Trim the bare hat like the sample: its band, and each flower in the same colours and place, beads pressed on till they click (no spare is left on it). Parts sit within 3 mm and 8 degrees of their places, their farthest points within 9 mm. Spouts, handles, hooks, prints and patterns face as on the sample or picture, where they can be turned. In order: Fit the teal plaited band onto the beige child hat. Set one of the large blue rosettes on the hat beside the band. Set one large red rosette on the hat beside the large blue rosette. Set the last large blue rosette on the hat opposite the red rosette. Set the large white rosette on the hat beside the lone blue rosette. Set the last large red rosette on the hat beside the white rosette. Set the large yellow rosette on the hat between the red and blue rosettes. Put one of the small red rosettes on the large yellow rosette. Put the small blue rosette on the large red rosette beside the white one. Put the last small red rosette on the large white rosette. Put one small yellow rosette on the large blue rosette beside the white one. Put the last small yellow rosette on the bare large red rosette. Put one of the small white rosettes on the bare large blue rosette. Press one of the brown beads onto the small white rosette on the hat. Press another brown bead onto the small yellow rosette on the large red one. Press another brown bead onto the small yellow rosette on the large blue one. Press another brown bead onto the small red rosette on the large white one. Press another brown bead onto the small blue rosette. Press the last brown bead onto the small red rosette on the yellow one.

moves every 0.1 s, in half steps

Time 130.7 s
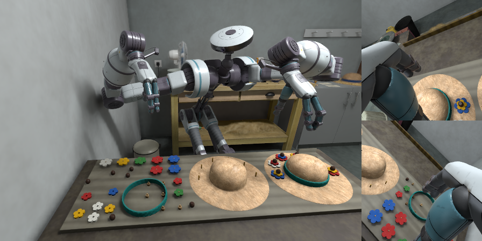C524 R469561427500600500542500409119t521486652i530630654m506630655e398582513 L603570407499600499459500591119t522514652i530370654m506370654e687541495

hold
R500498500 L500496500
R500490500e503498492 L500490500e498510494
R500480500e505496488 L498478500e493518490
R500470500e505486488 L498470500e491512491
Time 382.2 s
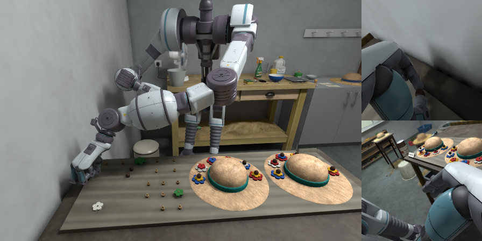C524 R478583509557562554566505425119t521486652i530630654m506630655e406571607 L409625389485599502542504591003t524460633i527428636m509446582e540546428

L553458510m500500497
L585472514500504500500t501493497i501507496m500499497
L603486517502504500500t501491497i501508496e610496462
L614498518t502490496i502510495m500499499e614498468
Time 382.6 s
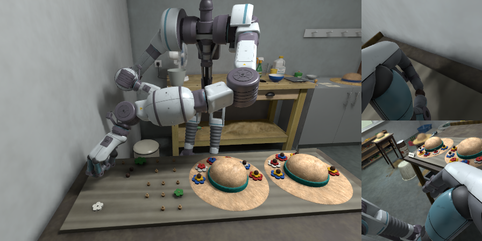C524 R478583509557562554566505425119t521486652i530630654m506630655e407571607 L423620391485599501544505590003t524460633i527428635m509445579e557544421

L612500518502502498500t502489495i502511494e613498476
L612502520502504498500t502488494i502512493e613500484
L612502520t501487494i502513493e613498488
L612500520502504500500t502487494e612494492
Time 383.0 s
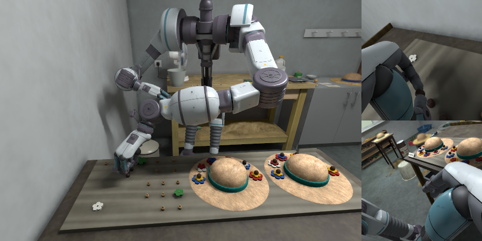C524 R478583509557562554565505425119t521486652i530630654m506630655e407571607 L448620395485599502545505589003t524459633i527428636m509445579e580544417

L612502520e610492498
L612500518502504498500e611490504
L612502518e609488508
L612502520e609486512
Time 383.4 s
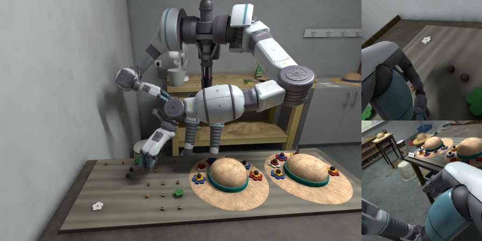C524 R478583509557562554565505425119t521486652i530630654m506630655e407571607 L471620399486599502547505588003t524459633i527428636m509445579e603543418

L612502520502502500500e609484516
L612500520502504500500e610482520
L612502518e608480526
L612500518502504500500e606476530
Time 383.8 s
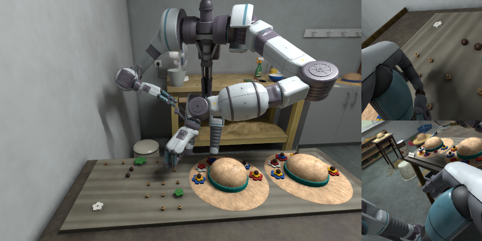C524 R478583509557562554565505425119t521486652i530630654m506630655e407571607 L493620403486599502549505587003t524459633i527428636m509445579e625539422

L610500518e605474536
L610504520502504498500e601474541
L608504518e597470543
L595508515e583474542
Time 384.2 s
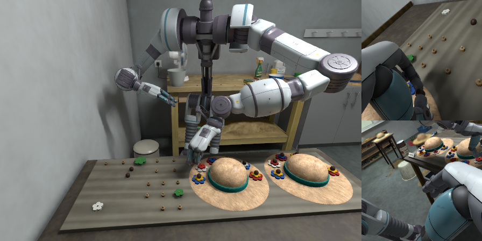C524 R478583509557562554566505425119t521486652i530630654m506630655e406571607 L515620407486599503551505586003t524459633i527428636m509445579e646534431

L577514512500502500500t501489495i502512493e567480537
L543510507t501490496i502510494
L516504503t500494498i501507497m500499499
hold
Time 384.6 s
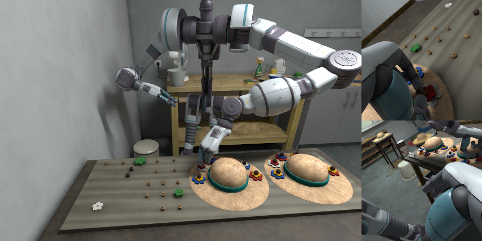C524 R478583509557562554566505425119t521486652i530630654m506630655e407571607 L523622408486599503552505585003t524460633i527428636m509444578e655531436

Lt500495498i501506497
Lt501495498
Lm500500501
hold
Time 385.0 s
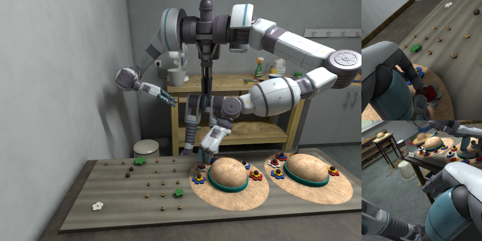C524 R478583509557562554566505425119t521486652i530630654m506630655e406571607 L523622408486599503552505586003t524460633i527428636m509444578e655531436

hold
L500498500
hold
hold
hold
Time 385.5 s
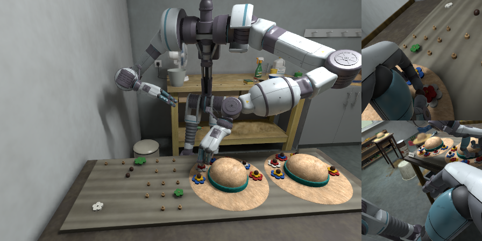C524 R478583509557562554566505425119t521486652i530630654m506630655e406571607 L523621408486599503552505586003t524460633i527428636m509444579e655531436

L492500499
L482502497
L480504497
L486508499
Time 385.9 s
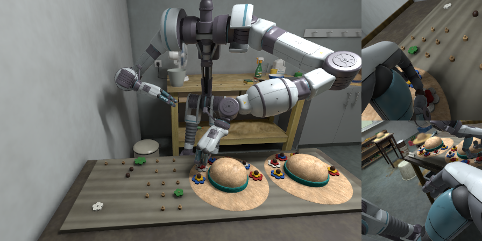C524 R478583509557562554566505425119t521486652i530630654m506630655e406571607 L520622408486599503552505586003t524460633i527428636m509444579e653532435

L494508498
L498508500
L500508500
L500508500
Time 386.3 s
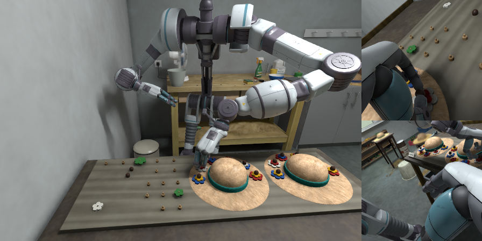C524 R478583509557562554566505425119t521486652i530630654m506630655e406571607 L520624408486599503552505586003t524460633i527428636m509444579e652533434

L500506498
L500506500
hold
L500502500
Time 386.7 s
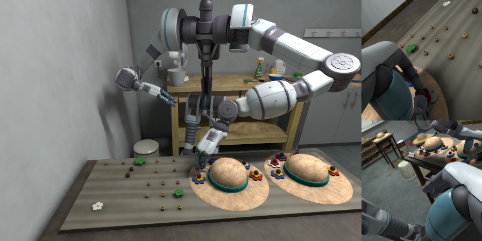C524 R478583509557562554566505425119t521486652i530630654m506630655e406571607 L520625407486599503552505586004t524460633i527428636m509444579e652534435

hold
hold
L500506500
L500512500
L500518500
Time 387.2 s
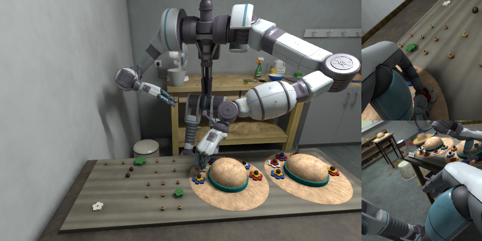C524 R478583509557562554566505425119t521486652i530630654m506630655e406571607 L520626407486599503552505586004t524460633i527428635m509444579e651535435

L500520500
L500524500t501493498i501507497
L502528500t501492498i501508496
Lt502490498i502509496
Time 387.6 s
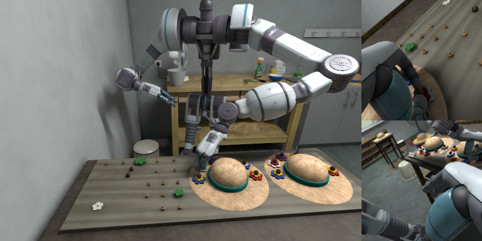C524 R478583510557562554566505425119t521486652i530630654m506630655e407571607 L520626407486599503552505586003t524460631i527429634m509444579e651535435

L502524500t502489498i502511496
L502514500t502488497i502512495e498500496
L500504500
L500498498i502513495
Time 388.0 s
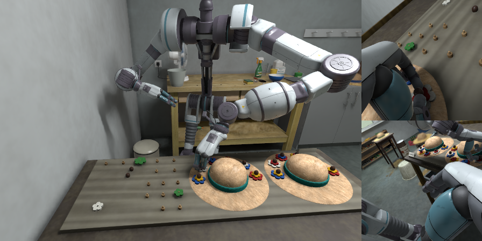C524 R478584510557562554566505425119t521486652i530630654m506630655e406571607 L520627408486599503551505586002t524459631i527429634m509444579e651535434

L500492498
L500492500500500500500
hold
hold
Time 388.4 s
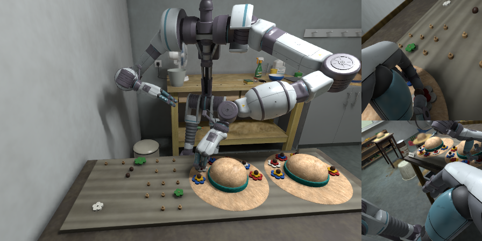C524 R478583509557562554566505425119t521486652i530630654m506630655e406571607 L520625407486599503551505586003t524460632i527429635m509444579e651534434

hold
Lt502490496i502509495
Lt501497499i501503499
Lt500501500i500500501
Li500499500
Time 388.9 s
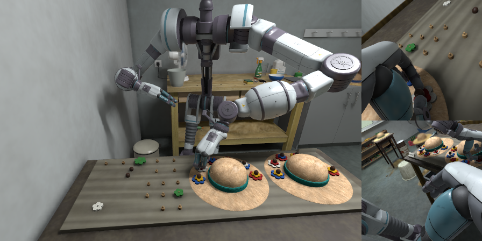C524 R478583509557562554566505425119t521486652i530630654m506630655e406571607 L520625407486599503551505586005t523461632i527428636m509444579e651534434

Lt500501500
Li500499499
Lt500503499i499498499
Lt501505500i499493499m500501504
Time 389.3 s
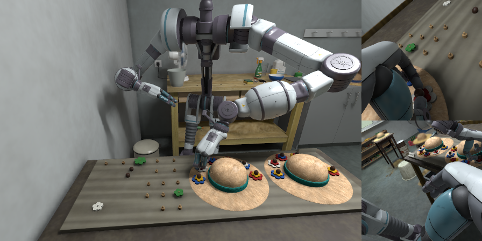C524 R478583509557562554566505425119t521486652i530630654m506630655e406571607 L520625407486599503551505586008t523463632i527426635m509444579e651534434

Li499492500m500502509
Lt500501501i499495500m500502509
Lt500498501i500499500m500501508
L500500500t500497501m500500506
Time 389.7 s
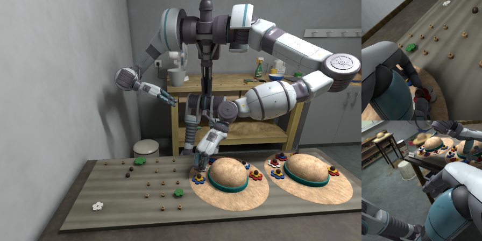C524 R478583509557562554566505425119t521486652i530630654m506630655e406571607 L520625407486599503551505586012t524465633i526420635m509446589e651534434

hold
hold
L502498500t500498500i500503500
Lt500497500i500505500
Lt500497500
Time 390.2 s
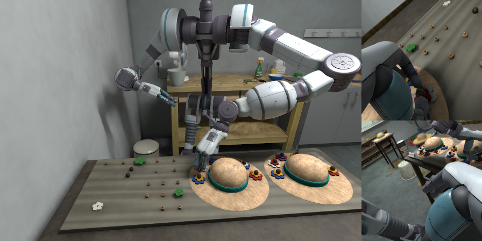C524 R478583509557562554566505425119t521486652i530630654m506630655e406571607 L520625407486599503551505586008t524462633i526423635m509446592e652534434

Lt500497500i500505500
Lt500497500i500505500
Lt500497500i501505500
Lt500499499i500502499
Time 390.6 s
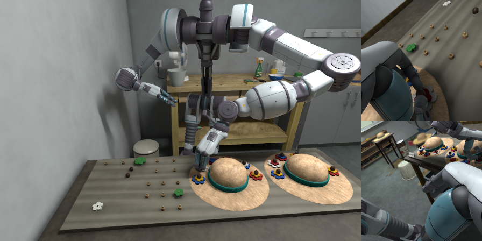C524 R478583509557562554566505425119t521486652i530630654m506630655e406571607 L520625407486599503551505586003t524460634i527427636m509446592e652534434

Lt501494496i501506496m500500497
Lt502489494i502510494m500501496
Lt502487494i502511494
Lt501486495i502513494m500500496
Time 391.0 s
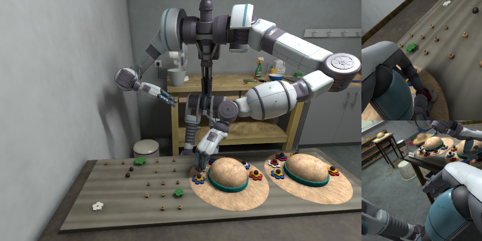C524 R478583509557562554566505425119t521486652i530630654m506630655e406571607 L520625407486599503551505586002t525459633i527428635m509446589e652534434

Lm500500496
L500502500t501487494m500500496
L500506500i503513493m500500496
L500512500
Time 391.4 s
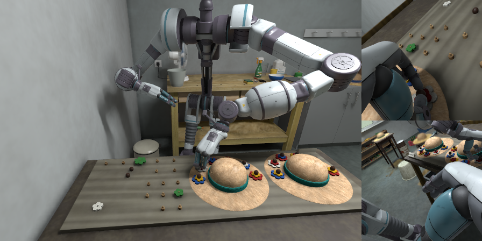C524 R478583509557562554566505425119t521486652i530630654m506630655e406571607 L520625407486599503551505586001t524459633i527428636m509446584e652534434

L500520500m500500496
L500528502
L500532502
L500532502m500499498
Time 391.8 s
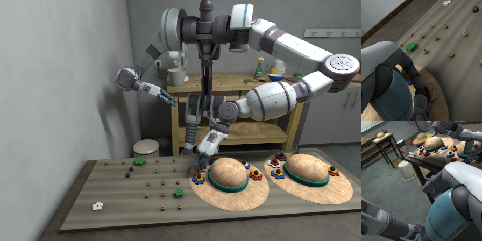C524 R478583510557562554566505425119t521486652i530630654m506630655e407571607 L520626407486599503551505586002t524459631i528427635m509446580e651535435

hold
L500520500
L500508500
L498500500
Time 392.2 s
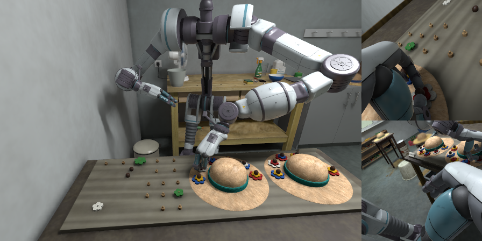C524 R478584510557562554566505425119t521486652i530630654m506630655e407571607 L520626407486599503552505586002t524459631i528427635m509445579e652535435

L498494500
L498492500e498490496
hold
hold
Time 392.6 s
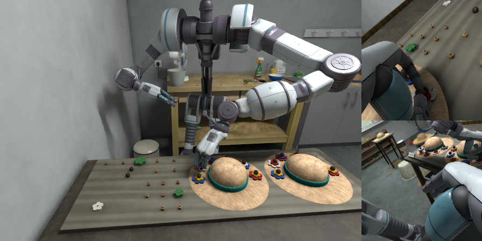C524 R478583509557562554566505425119t521486652i530630654m506630655e406571607 L520625407486599503551505586002t524459632i528427636m509445579e651534434

hold
hold
Lm500499500
Lt501494498i500507497
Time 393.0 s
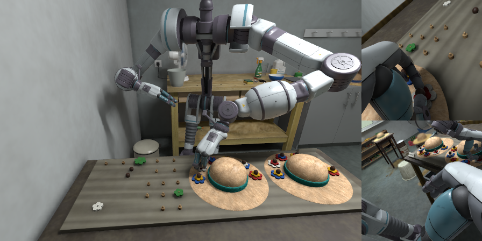C524 R478583509557562554566505425119t521486652i530630654m506630655e406571607 L520625407486599503551505586002t524459632i528427636m509445579e651534434

Lt500501500i500501500m500501500
Li500499500m500501500
Lt500501500
Li500499500
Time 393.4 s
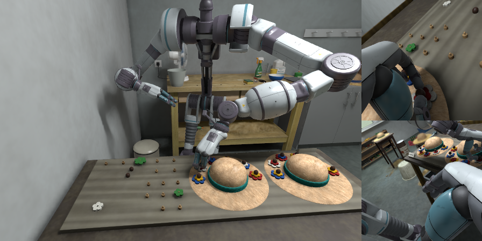C524 R478583509557562554566505425119t521486652i530630654m506630655e406571607 L520625407486599503551505586004t524460633i528426636m509446579e651534434

Lt500501500i500498500
Lt501506500i500493499m500500502
L500500500t501509501i499492499m500501507
Lt500505500i498494499m500499509
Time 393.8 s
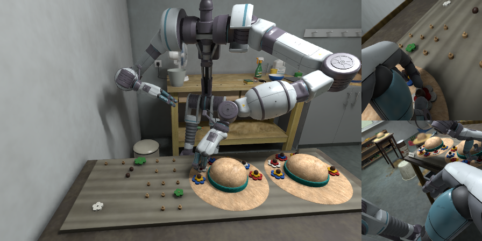C524 R478583509557562554566505425119t521486652i530630654m506630655e406571607 L520625407486599503551505586012t524465633i528420635m509446581e651534434

Lt500501500i498498500m500500508
L500488500t500498500m499500507
L500470502
L480460497500506500500m500500503
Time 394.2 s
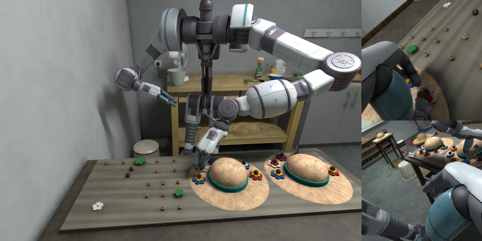C524 R478583509557562554566505425119t521486652i530630654m506630655e406571607 L520622407486599503551505586013t524466633i526418635m508446591e652533434

L447466492500516500500
L413478484500524500500e434488453
L394490480502526500500e414492444
L386496478502528500500m500500501e404492445
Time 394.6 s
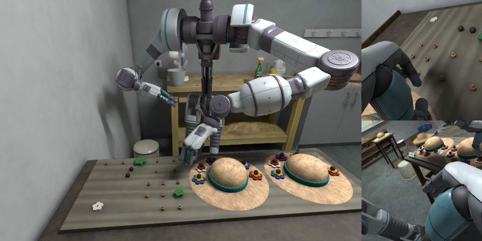C524 R478583509557562554566505425119t521486652i530630654m506630655e406571607 L508617406486599504561505579013t524466633i526418635m509446592e641530426

L386500480500528500500e400494449
L388496480498526500500e396488455
L388500482500526500500e395486460
L386498480500526502500e391482462
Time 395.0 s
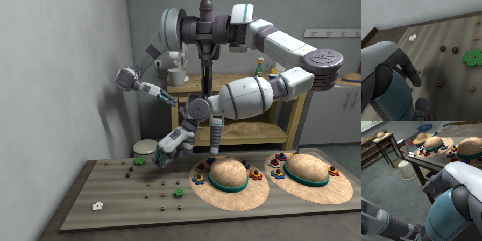C524 R478583509557562554566505425119t521486652i530630654m506630655e406571607 L482617401489599508577504564013t524465633i526418635m509446593e619528416

L388504480500528502500e387480466
L388506478500528500500e384478472
L388508478498526500500e378474479
L403522483500524502500
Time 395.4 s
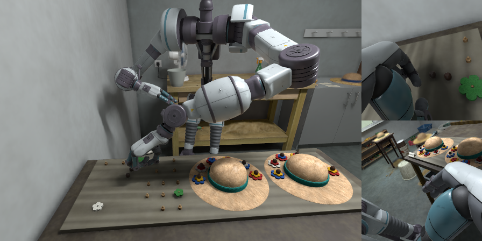C524 R478583509557562554566505425119t521486652i530630654m506630655e406571606 L459618397491599510588504548013t524465633i526418635m509446593e595523410

L423536488500520502500
L455532489498512502500
L482518497
L500504498
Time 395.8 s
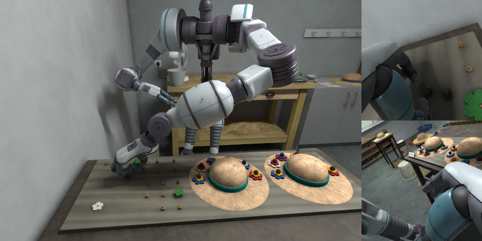C524 R477583509557562554566505425119t521486652i530630654m506630655e406571607 L448624396491599510592504539013t524465633i526418635m509446593e581523410

hold
hold
L494502502
L484502505
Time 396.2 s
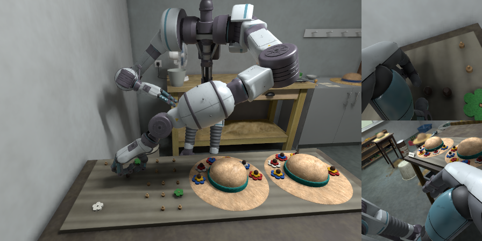C524 R478583509557562554566505425119t521486652i530630654m506630655e406571607 L448624396491599510592505539013t524465633i526418635m509446593e582524410

L479504510
L483506509
L490512505
L496520500e486504503
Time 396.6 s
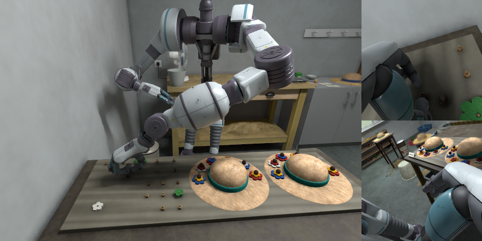C524 R478583509557562554566505425119t521486652i530630654m506630655e406571607 L444625397491599510592505539013t524465633i526418635m509446593e578525411

L500524500e488506503
L500522500e492508503
L500518502e496510502
L500508500e498506502
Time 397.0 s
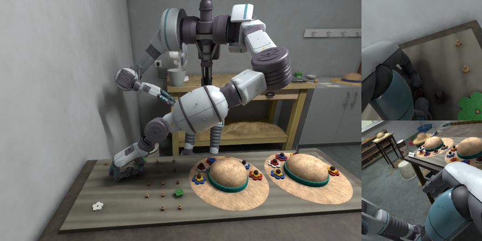C524 R478583509557562554566505425119t521486652i530630654m506630655e406571607 L444629397491599510592505539013t524465633i526418635m509446593e577527411

L500498498500500500500
hold
hold
hold
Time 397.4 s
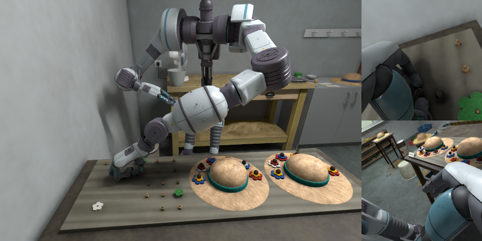C524 R478583509557562554566505425119t521486652i530630654m506630655e407571607 L444630397491599511592505539013t524465633i526418635m509446593e577527411

Lt500497500i500504500
Lt500495500i500505500
hold
Li501505500
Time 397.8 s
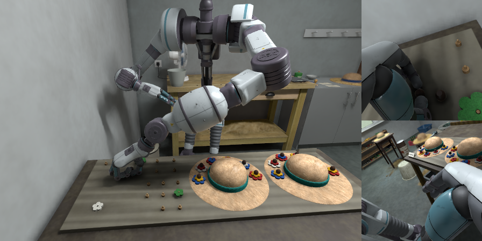C524 R478583509557562554566505425119t521486652i530630654m506630655e406571607 L444629397491599510592505539007t524462633i526423635m509446593e577526411

Li501505500
Lt500499500i501505500
Lt500497500i499500500
Lt500498499i500502499m500500499
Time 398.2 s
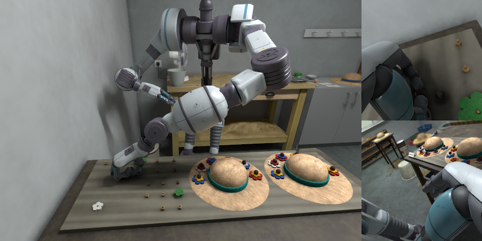C524 R478583509557562554566505425119t521486652i530630654m506630655e406571607 L444629397491599510592505539003t524460633i527426636m509446593e577526411

Lt501493496i501507496m500500496
Lt501489494i502513493
L500490500m500500496
L500472500t501487495i502513494m500500496
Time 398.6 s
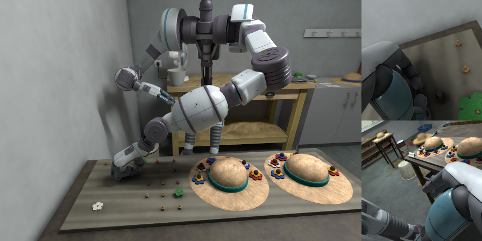C524 R478583509557562554566505425119t521486652i530630654m506630655e406571607 L444628397491599510592505539002t524459632i527428635m509446589e577526411

L516456503m500500496
L543454511m500500496
L573466517i503513493m500500496
L594480521
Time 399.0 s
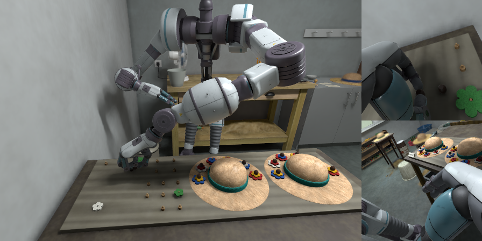C524 R478583509557562554566505425119t521486652i530630654m506630655e407571607 L454620399491599510592505539001t524459633i527428636m509446583e587522410

L606494524m500500496e602488503
L608500524
L608500524
L608500526t502488494m500499498
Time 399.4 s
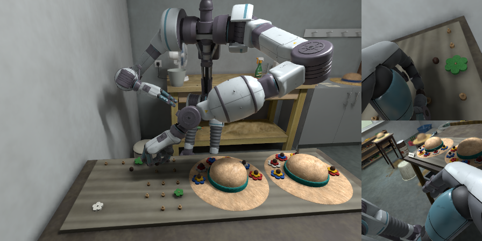C524 R478583509557562554565505425119t521486652i530630654m506630655e407571607 L476620404490599509592505539001t524458633i529428636m509446580e609521412

L608500526
L608502524e596480525
L608502524
L608500524
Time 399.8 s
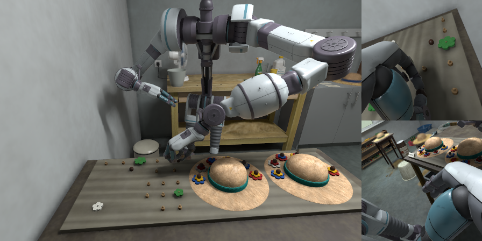C524 R478583509557562554565505425119t521486652i530630654m506630655e407571607 L498619409490599509592505539002t524458633i529428636m509445579e630519417

L608502526
L608502524
L608502524e585470544
L608504524
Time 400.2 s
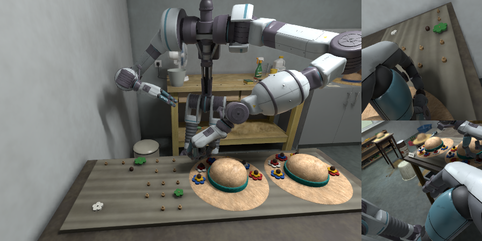C524 R478583509557562554565505425119t521486652i530630654m506630655e407571607 L518620413490599509592505539002t524458633i529428636m509445579e649515427

L598506523
L584512518
L555510512
hold
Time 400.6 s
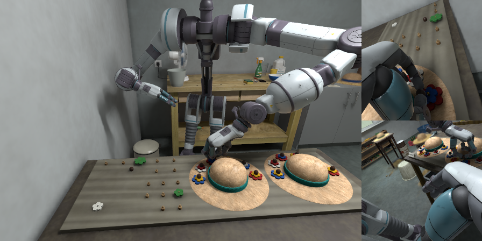C524 R478583509557562554566505425119t521486652i530630654m506630655e407571607 L535622417490599510592505539002t524458633i529428636m509445579e663512436

L502502500
L498502500
hold
L496498504
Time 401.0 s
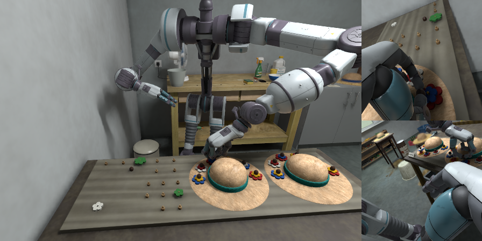C524 R478583509557562554566505425119t521486652i530630654m506630655e406571607 L535622417491599510592505539002t524458633i529428636m509445579e663511436

L491498509
L487500509
L486504507
L490508505
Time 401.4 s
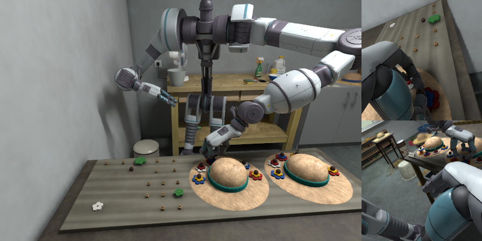C524 R478583509557562554566505425119t521486652i530630654m506630655e406571607 L533622419491599510592504539002t524458633i529428636m509445579e662513435

L496510502
L500508500t503488495m500499500
L500506500
L500506500
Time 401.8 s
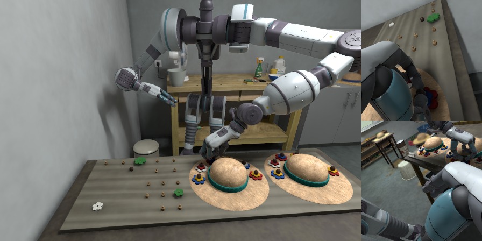C524 R478583509557562554566505425119t521486652i530630654m506630655e406571607 L533623419491599510592505539002t525459633i529428635m509444579e661514435

L500506500
L500508500
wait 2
L502502500
L502496500
